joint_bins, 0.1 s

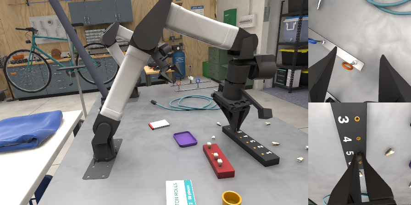R joints 8 31 81 70 76 -105, 463 -247 40, -8 23 -97, -92 -38 -1, 9. L joints -27 -27 144 39 64 91, 318 302 95, 53 -22 -82, -81 -42 -41, 75. Camera 257 -786 326, -7 94 -32, 100 4 -9

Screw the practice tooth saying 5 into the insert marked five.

128 125 133 118 127 158 23 128 128 128 128 128 128 255
